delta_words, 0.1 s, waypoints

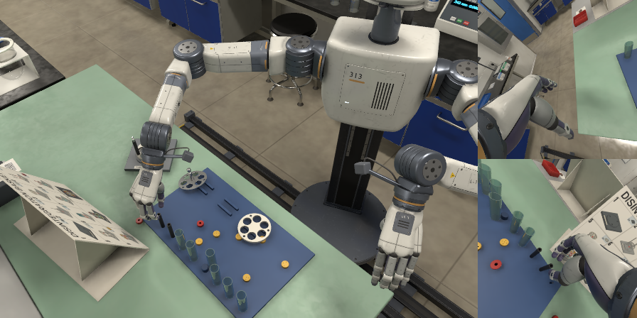R -286 912 644, 0 100 0, -37 0 -93, 25, tips 15 26 125, 24 67 126, 7 67 125, -10 41 66, -22 39 59. L 265 778 407, 0 100 0, 36 0 93, 96, tips 15 12 123, 21 -106 124, 4 -106 125, -13 -107 122, -28 -104 102. Base. Camera 1008, -4 74 67, 100 6 0

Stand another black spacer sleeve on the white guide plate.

R left 1 down 34 away 2 open 1t500500500m500501500r500500500l500500500 L right 0 B500500500
